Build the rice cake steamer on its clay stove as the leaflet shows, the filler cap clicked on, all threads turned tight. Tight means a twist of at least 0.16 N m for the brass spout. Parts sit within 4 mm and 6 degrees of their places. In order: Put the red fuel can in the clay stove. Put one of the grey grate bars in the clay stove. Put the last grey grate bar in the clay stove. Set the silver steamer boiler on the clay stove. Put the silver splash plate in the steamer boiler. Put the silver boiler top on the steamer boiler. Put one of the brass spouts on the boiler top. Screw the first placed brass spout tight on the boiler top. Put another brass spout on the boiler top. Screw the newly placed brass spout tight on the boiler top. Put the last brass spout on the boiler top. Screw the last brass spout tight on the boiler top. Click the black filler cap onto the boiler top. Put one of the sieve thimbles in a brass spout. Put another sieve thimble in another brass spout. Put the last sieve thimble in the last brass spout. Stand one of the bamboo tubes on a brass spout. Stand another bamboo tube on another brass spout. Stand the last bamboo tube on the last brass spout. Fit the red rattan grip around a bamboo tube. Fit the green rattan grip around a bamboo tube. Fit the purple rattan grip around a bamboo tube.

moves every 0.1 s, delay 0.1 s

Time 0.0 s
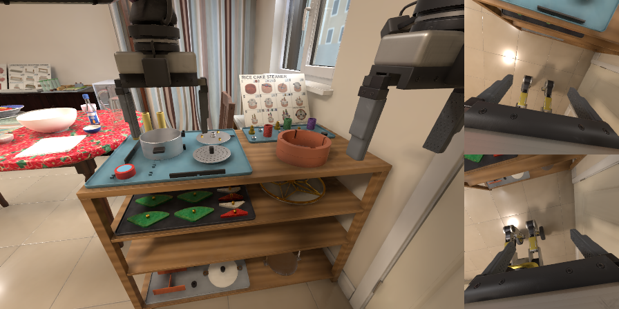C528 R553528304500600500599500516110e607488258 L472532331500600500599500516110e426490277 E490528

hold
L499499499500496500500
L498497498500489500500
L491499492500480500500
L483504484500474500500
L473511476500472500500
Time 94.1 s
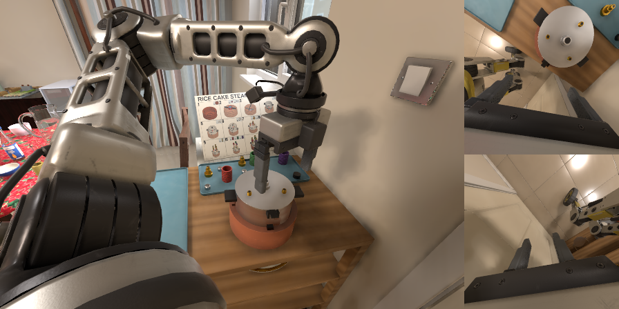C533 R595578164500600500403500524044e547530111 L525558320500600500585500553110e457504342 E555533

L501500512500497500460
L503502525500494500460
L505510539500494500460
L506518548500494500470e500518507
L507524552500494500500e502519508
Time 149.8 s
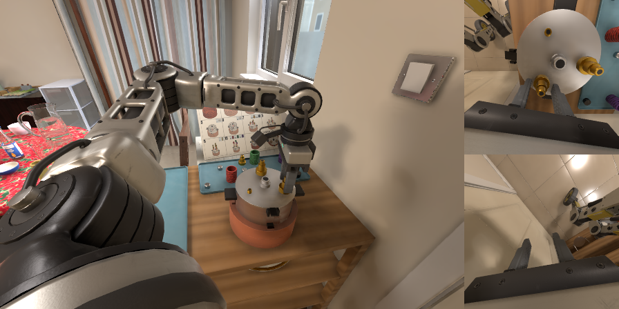C533 R595576164500600500403500524044e547530111 L535581341500600499495501600040e463523349 E555533

L500500500500441501500
L500500500500441500500
L500500500500441500500
L500500500500441501500
L500500500500441501500e502494499
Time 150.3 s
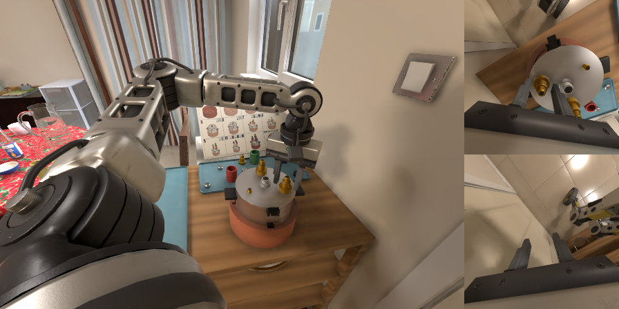C533 R595576164500600500403500524044e547530111 L535581341500600499409500541040e463522349 E555533

L500500500500441500500
L500500500500441500500
L500500500500441501500
L500500500500441501500
L500500500500445500500e501495499
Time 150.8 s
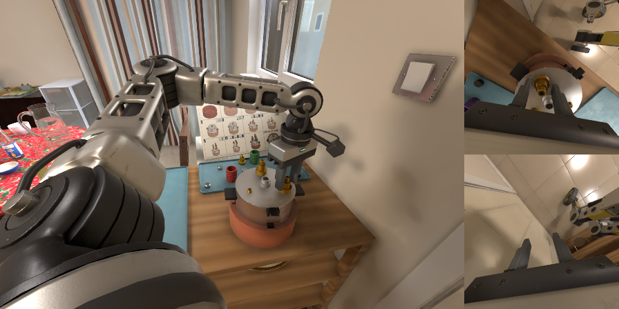C533 R595576164500600500403500524044e547530111 L535581341500600499422499438040e463521349 E555533

L500500500500465500500
hold
hold
hold
L500500500500500500460
hold
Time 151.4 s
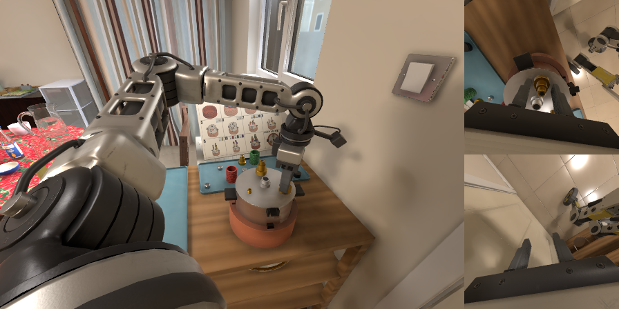C533 R595576164500600500403500524044e547530111 L535581341500600499454499411040e463520348 E555533

hold
hold
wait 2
L500501500500513500500
L500501500500536500500
L500502500500553500500
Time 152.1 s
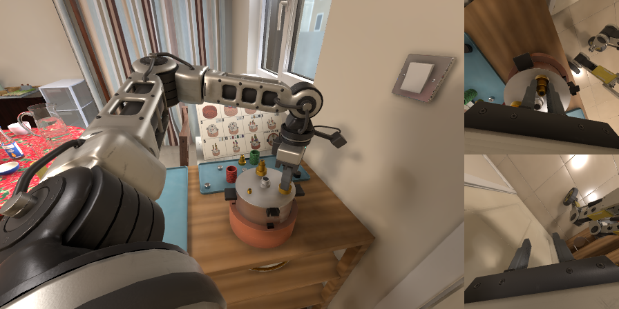C533 R595576164500600500403500524044e547530111 L535581341500600499448499415020e463520348 E555533

L500502500500559500500
L500502500500559500500
L500502500500559500500e500500500
L500502500500559499500
L500502500500559499500
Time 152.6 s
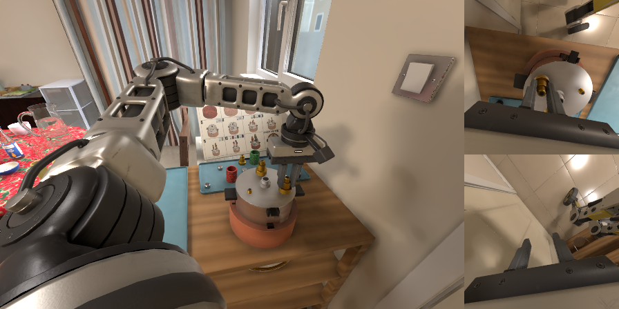C533 R595576164500600500403500524044e547530111 L535582341499600500400499502020e464521349 E555533

L500502500500559500500
L500502500500559500500e500501500
L500502500500559500500
L500502500500559500500
L500502500499559500500
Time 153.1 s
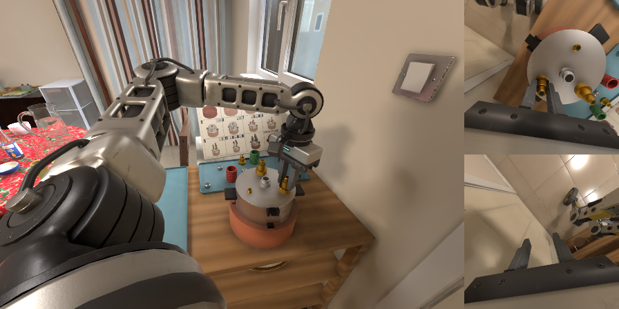C533 R595576164500600500403500524044e547530111 L535581341500600500466500594020e463523349 E555533

L500502500499559500500e500500500
L500502500499559500500
L500502500500559500500
L500502500499559500500
L500502500499559500500
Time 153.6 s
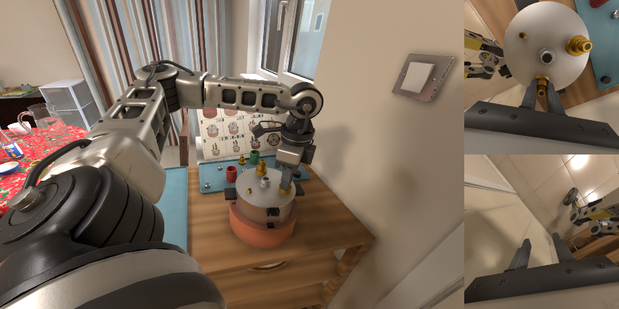C533 R595576164500600500403500524044e547530111 L535581341500600500559500581020e463523349 E555533

L500502500500559500500e500500500
L500502500500559500500
L500502500500559500500
L500502500500559500500
L500502500500559500500e500500500
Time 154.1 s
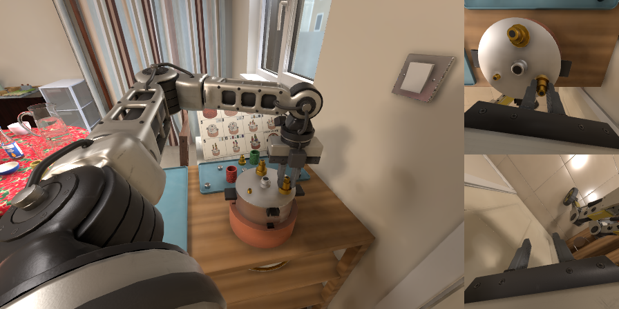C533 R595576164500600500403500524044e547530111 L535582341500600500597500474020e463525349 E555533

L500502500500559500500
L500502500500559500500
L500502500500559500500
L500502500500546500500
L499501500500523500500
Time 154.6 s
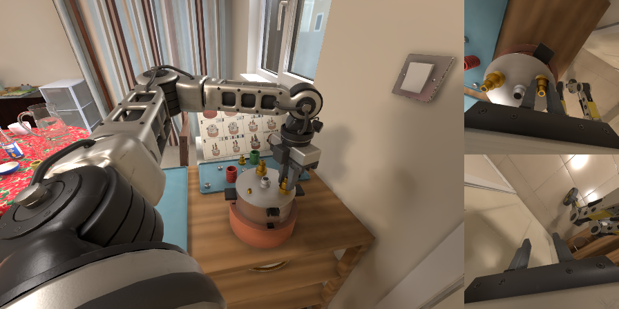C533 R595576164500600500403500524044e547530111 L535582341500600500524500403020e463526349 E555533

hold
hold
L500501500500499500520
hold
L500501500
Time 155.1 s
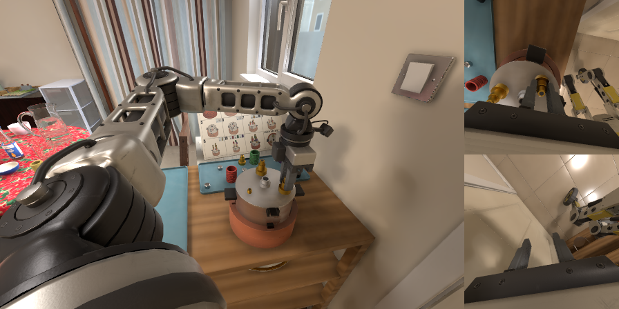C533 R595576164500600500403500524044e547530111 L535582341500600500513500401040e463526349 E555533

L500500500500500500500
hold
hold
L500500500500497500500
L500500500500478500500e501495499
L500500500500458500500
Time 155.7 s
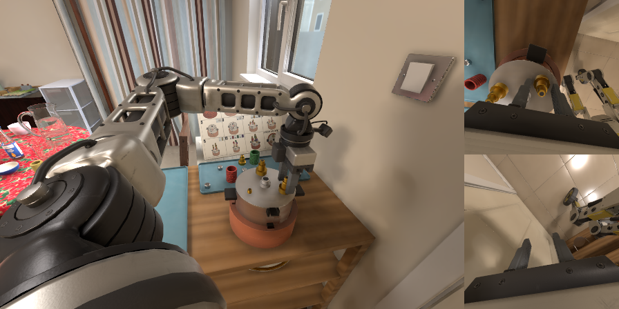C533 R595576164500600500403500524044e547530111 L535582341500600500526500403040e463525349 E555533

L500500500500449501500
L500500500500448501500
L500500500500447500500
L500500500500447500500e499497500
L500501500500447500500
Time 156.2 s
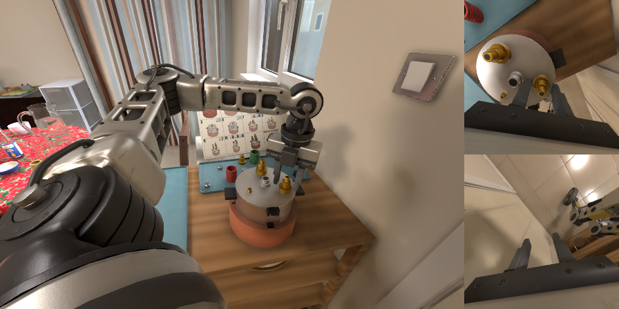C533 R595576164500600500403500524044e547530111 L535582341499600499594500466040e463525349 E555533

L500500500501448500500
L500500500501448500500
L500500500500447500500e501496499
L500501500500447500500
L500499500500448500500
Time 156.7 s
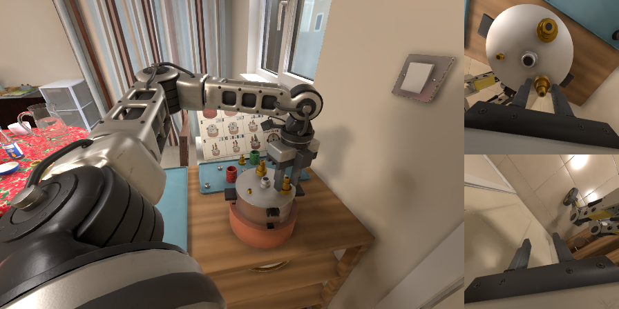C533 R595576164500600500403500524044e547530111 L535582341499600500581501559040e463523349 E555533

L500499500500448500500
L500500500500447500500
L500501500500447500500e499498500
L500500500500451500500
L500500500501469500500
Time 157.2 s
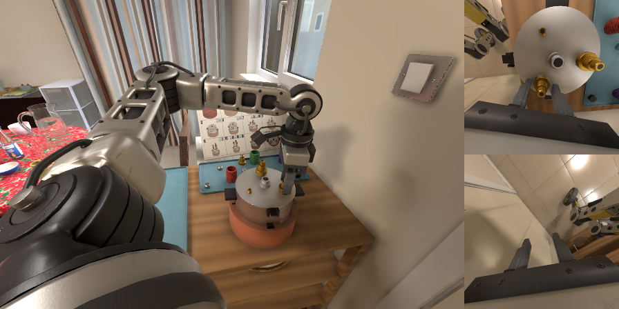C533 R595577164500600500403500524044e547531111 L535583341500600499507501600040e463524349 E555533

hold
hold
hold
L500500500500500500460
hold
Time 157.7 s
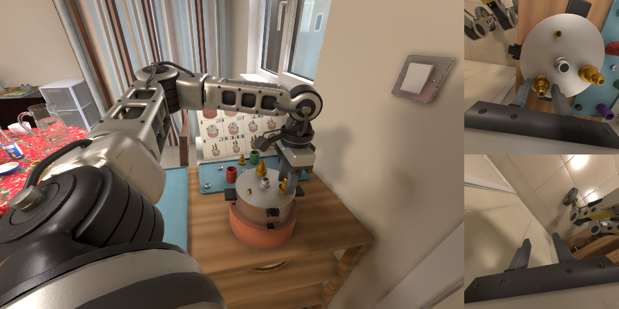C533 R595577164500600500403500524044e547530111 L535583341500600500488500599023e463524349 E555533

hold
hold
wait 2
L500500500499512500500
L500501500499533500500
L500501500499547500500e500501500
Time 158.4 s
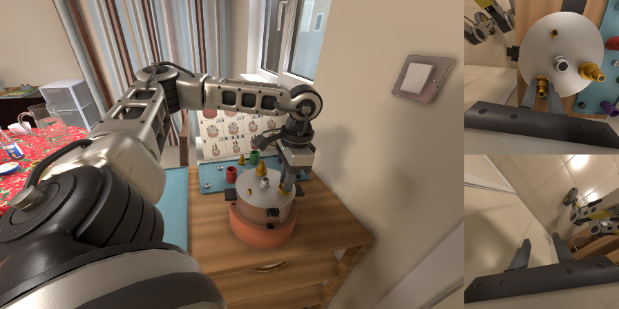C533 R595577164500600500403500524044e547530111 L535583341500600500511500599020e463524349 E555533

L500501500499551500500
L500501500499551500500
L500501500499551500500e500500500
L500502499499552500500
L500505499499552500500
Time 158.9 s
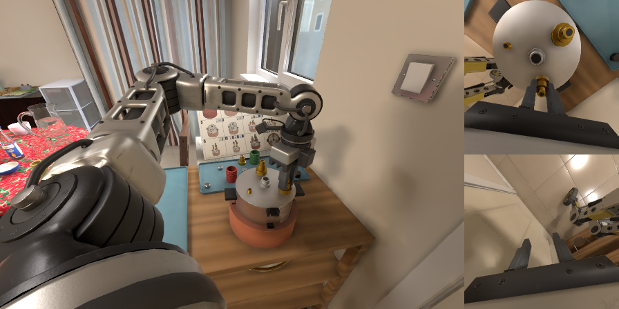C533 R595576164500600500403500524044e547530111 L535582341500600500582500558020e463524349 E555533

L500506499499552500500
L500506500499552500500
L500506500499551500500e500501500
L500506499499551500500
L500506499499549500500
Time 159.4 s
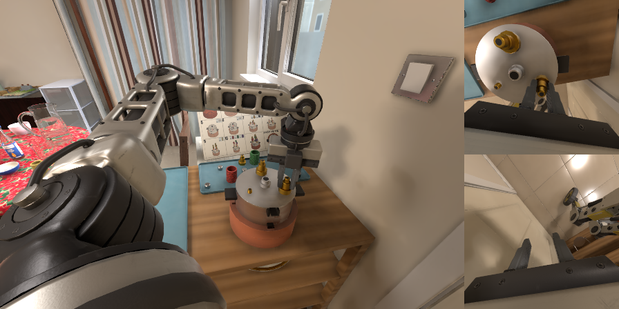C533 R595576164500600500403500524044e547530111 L535582341500600500594500467020e464525350 E555533

L500506499499545500500
L500506500499539500500
L500506500499532500500e501500500
L500505500500522501500
L499505499500511501500
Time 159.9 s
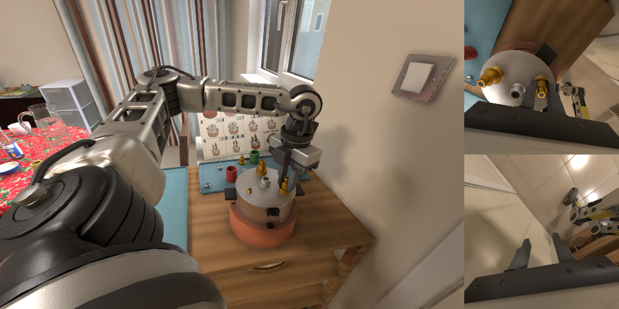C533 R595576164500600500403500524044e547530111 L535583341500600499550500413021e463526350 E555533

hold
hold
L500500500500500500500
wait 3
L500500500500500500520
hold
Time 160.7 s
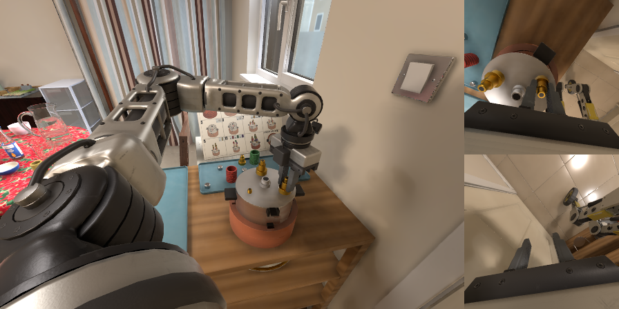C533 R595576164500600500403500524044e547530111 L535583341500600500545500411021e464525349 E555533

hold
hold
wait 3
L500490500
L500478500
L500466500500498499500
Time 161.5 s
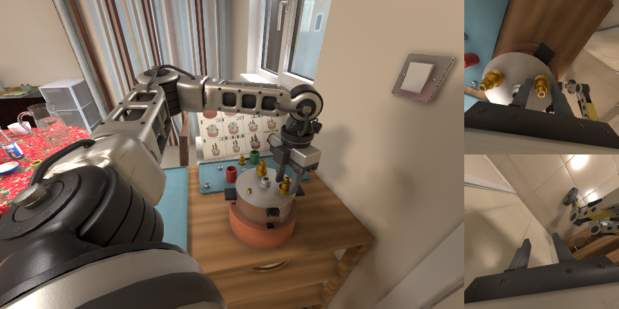C533 R595576164500600500403500524044e547530111 L535580341500600500545500411040e463524349 E555533

L500460502501495497500
L496467517503491495500
L491483536505487493500
L487503548505486493500
L486518551504489494500
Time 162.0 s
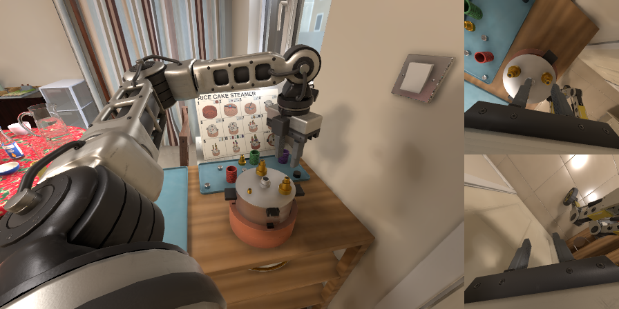C533 R595576164500600500403500524044e547530111 L533565351508600506558500419040e456524348 E555533

L485527552504491495500e481511497
L485529551505491495500
L485528551506491495500
L485529551505490496500
L485529551505490496500
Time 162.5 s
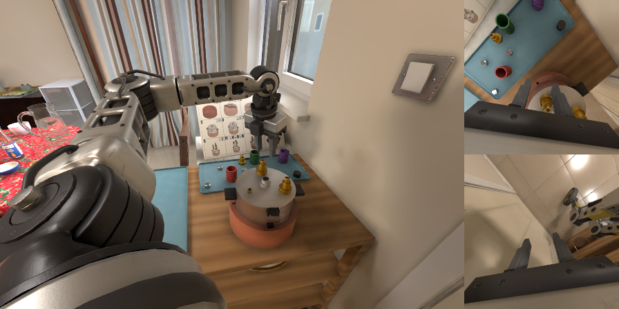C533 R595576164500600500403500524044e547530111 L526578376515598514571499429040e449529347 E555533

L485528551506490496500
L485528551506491496500
L486529551506491496500
L486528550505492497500
L486526548505493497500e518504504
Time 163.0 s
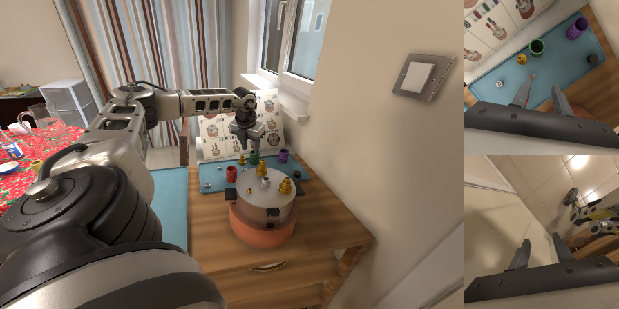C533 R595576164500600500403500524044e547530111 L518593403519595526582500443040e449533347 E555533

L490521538505494497500
L493514527505494498500
L497507514503495499500
L500502505
hold
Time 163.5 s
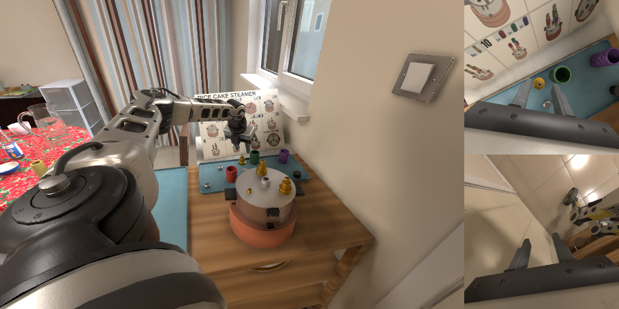C533 R595576164500600500403500524044e547530111 L513603421519592535588500453040e456535349 E555533

hold
L499509499501500499500
L498517499
L498521499501500500500
L500520499
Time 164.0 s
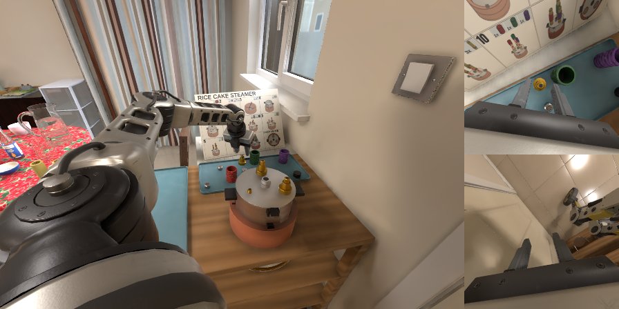C533 R595576164500600500403500524044e547530111 L512609421519591536589500454040e456537349 E555533

L500519500
L500516500
L501509500
hold
L500500500
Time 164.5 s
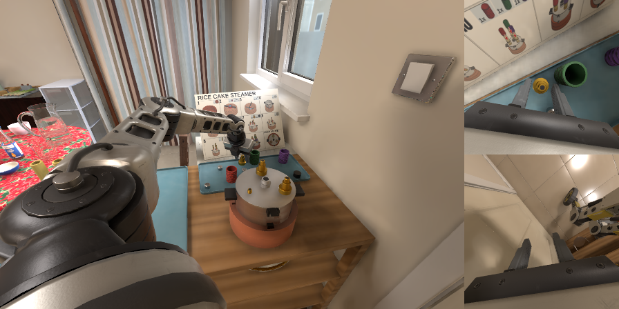C533 R595576164500600500403500524044e547530111 L512615421519591536589500454040e458540349 E555533

hold
L500500500500500500460
hold
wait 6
L500498500
L500488500500497500500
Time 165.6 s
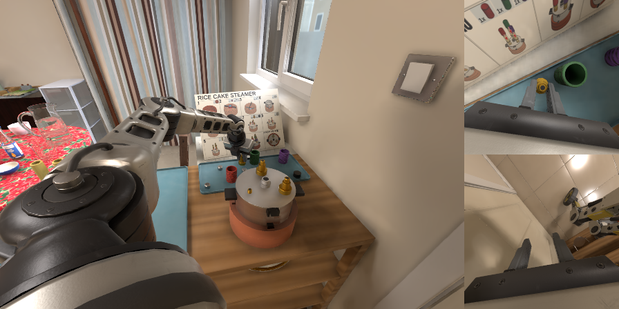C533 R595576164500600500403500524044e547530111 L512615421519591536589500453020e458540349 E555533

L499477500500492500500
L498473500500482500500
L497476498500472500500
L497479493500467500500
L497481487500466500500
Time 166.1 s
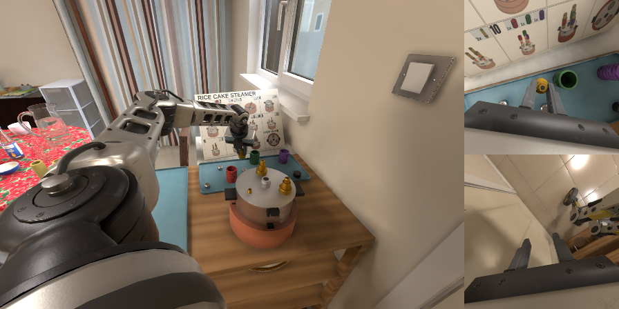C533 R595576164500600500403500524044e547530111 L512605421509591540597500477020e458536349 E555533

L497481479500465500500
L497480471500465500500e503489500
L497478463500465500500e502488500
L497477457500465500500e500488499
L497480458500465500500e503493500
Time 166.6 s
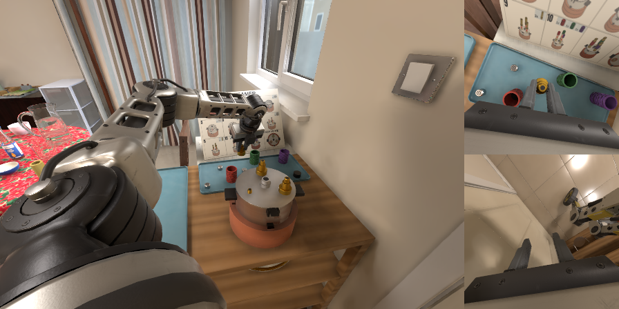C533 R595576164500600500403500524044e547530111 L510594408484591538592500540020e459530349 E555533

L497483462499465500500e506493500
L498485463499465500500
L499484464499465500500
L499484463499465500500
L500485463499465500500
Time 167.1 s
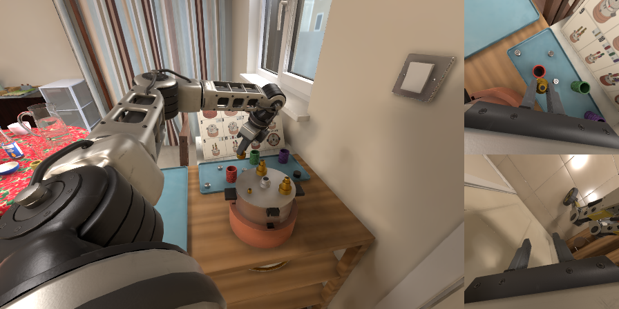C533 R595576164500600500403500524044e547530111 L508584387464591521549500587020e461527349 E555533

L500484463499465500500
L500484463499465500500
L501484463499465500500e497490498
L501485464499464500500e495490498
L502484463499464500500e492494498
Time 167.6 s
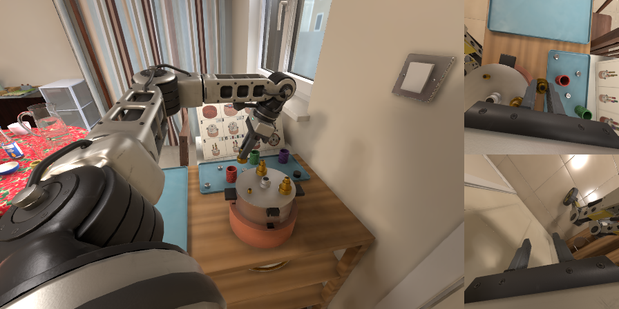C533 R595576164500600500403500524044e547530111 L508575366459591492480500598020e461523349 E555533

L502484463499465500500
L503485463499465500500
L504486464499465499500
L504490467499465499500
L504495470499466500500
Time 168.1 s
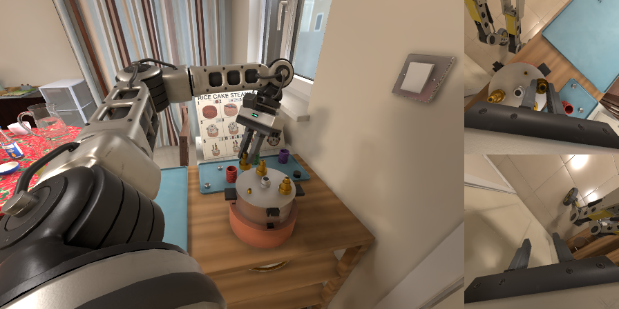C533 R595576164500600500403500524044e547530111 L509568349470591472430499571020e455523348 E555533

L504505473499470500500
L503514476499476499500
L501520484499486499500
L501521492
L501514498
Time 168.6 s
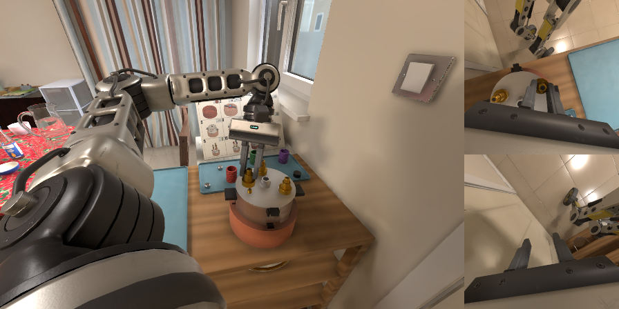C533 R595576164500600500403500524044e547530111 L510572336487591461405500531020e446528346 E555533

hold
hold
hold
hold
L501500502
L501500504
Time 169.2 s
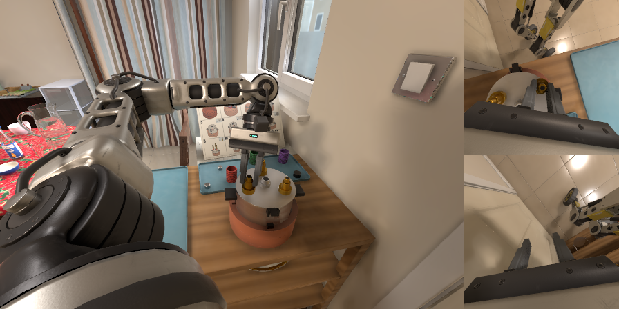C533 R595576164500600500403500524044e547530111 L510575335488591460405500531020e446528346 E555533

L502501505500500501500
L502501505
L502501505
L501501504
L501502504
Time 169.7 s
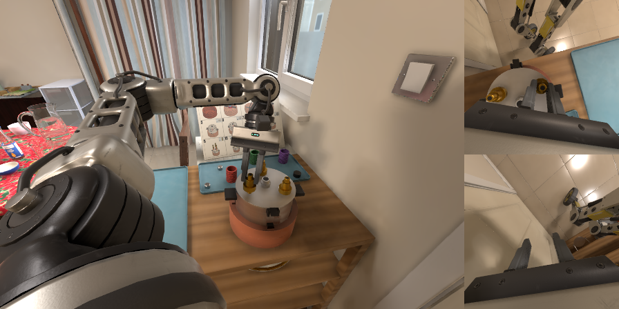C533 R595576164500600500403500524044e547530111 L511576338487591460405500531020e447528346 E555533

L501503503
L501504502
L500505501
L500505500
L500505500
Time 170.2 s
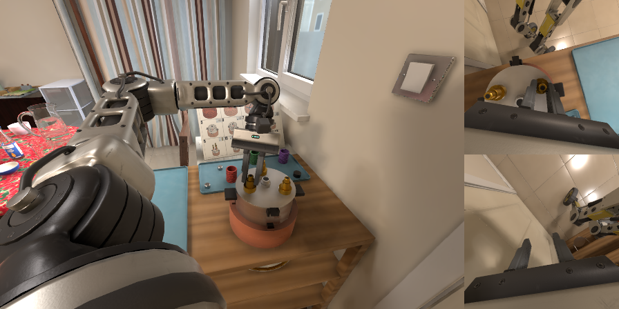C533 R595576164500600500403500524044e547530111 L511578339487591460405500531020e448528347 E555533

L500505500
L500505500
hold
L500500500
hold
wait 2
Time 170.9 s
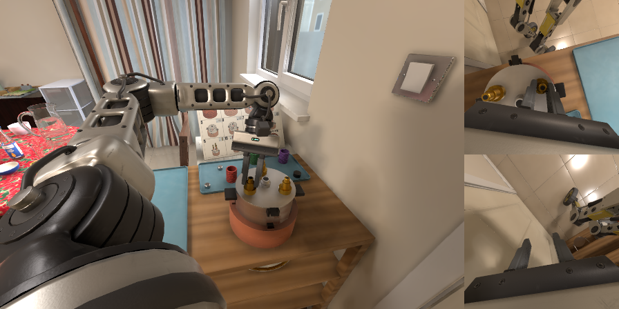C533 R595576164500600500403500524044e547530111 L511580339487591460405500531020e448529347 E555533

hold
hold
L500500500500500500520
hold
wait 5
L500500500502491500500
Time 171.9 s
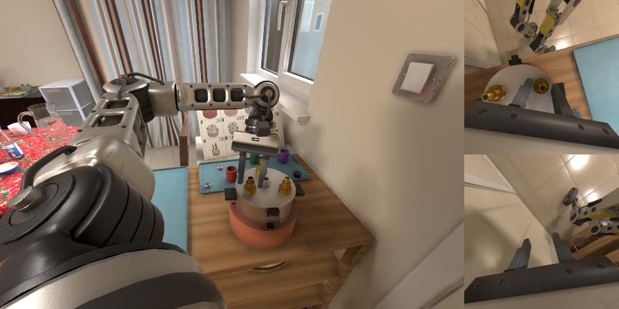C533 R595576164500600500403500524044e547530111 L511580339487591460405500531040e448529347 E555533

L500501500506480499500
L500501500509473499500
L500501500510471500500
L501501500510471501500
L501501501510472501500
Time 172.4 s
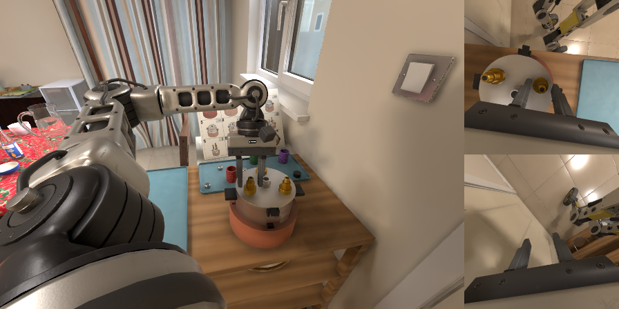C533 R595576164500600500403500524044e547530111 L511580339502596471401499490040e440531344 E555533

L500501501509472502500
L500500500508471504500
L500500500508471505500
L500501500508472506500
L500501501507472506500
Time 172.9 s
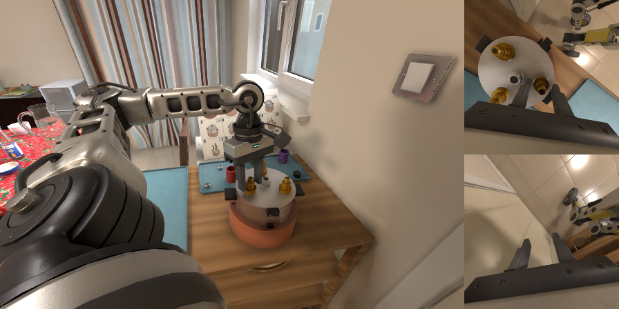C533 R595576164500600500403500524044e547530111 L511580339506599490419499441040e436533342 E555533

L500500501507472507500
L499500500505480506500
L500500500502491502500
L500500500500498500500
hold
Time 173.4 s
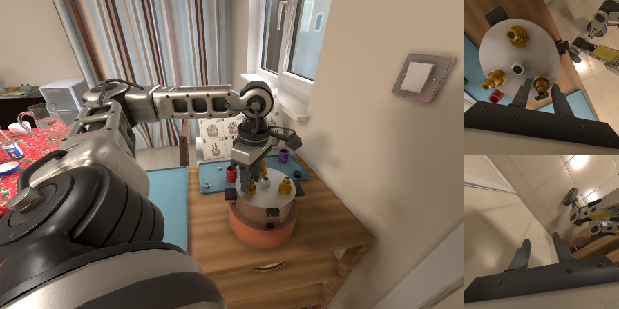C533 R595576164500600500403500524044e547530111 L511581340500600500444500417040e440531344 E555533

L500500500500500500460
hold
hold
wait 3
L500500500500501500500
L500501500500517500500
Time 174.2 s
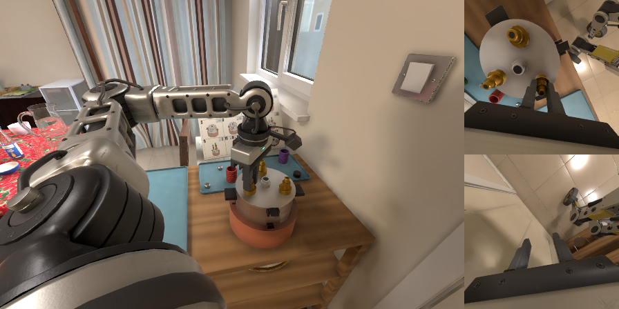C533 R595576164500600500403500524044e547530111 L511581340500600500444500417020e440531344 E555533

L500502500500540500500
L500502500499554500500e501497499
L500502500499557500500
L500502500500557500500
L500502500500558500500
